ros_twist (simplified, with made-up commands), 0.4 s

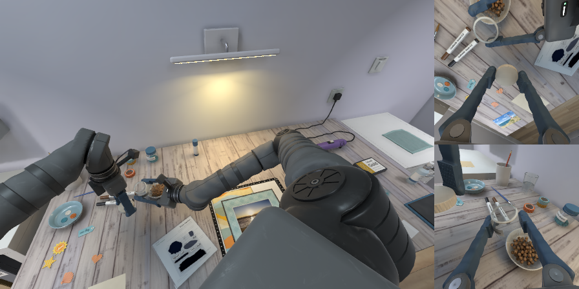R 572 -181 79, 87 38 -31, 47 -83 30, 51. L 510 -99 142, 0 0 -100, -100 -3 0, 45. Camera 77 -62 684, 50 -56 -66, -74 -67 0

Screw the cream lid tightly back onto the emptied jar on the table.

right_twist: {linear: {x: -0.089, y: 0.138, z: -0.084}, angular: {x: 0.48, y: 0.30, z: -0.07}}
right_gripper: {position: 0.041}
left_twist: {linear: {x: 0.014, y: -0.011, z: -0.028}, angular: {x: 0.00, y: 0.00, z: 0.00}}
left_gripper: {position: 0.036}
